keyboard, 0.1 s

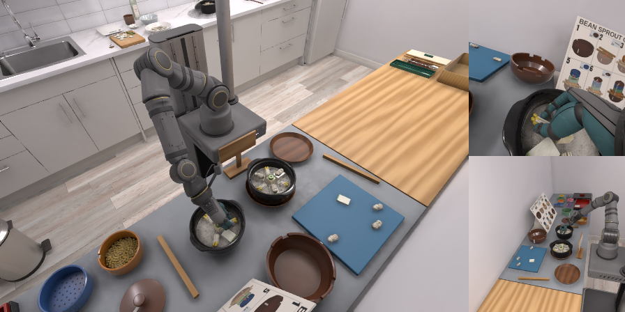R -43 671 361, 40 91 15, 35 0 -94, 5, tips 13 26 105, 13 51 106, 5 37 58. Base. Camera 727, -3 72 69, 100 5 0

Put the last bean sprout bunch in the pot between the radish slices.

> x3 thumb -1 -2 1 index 0 2 1
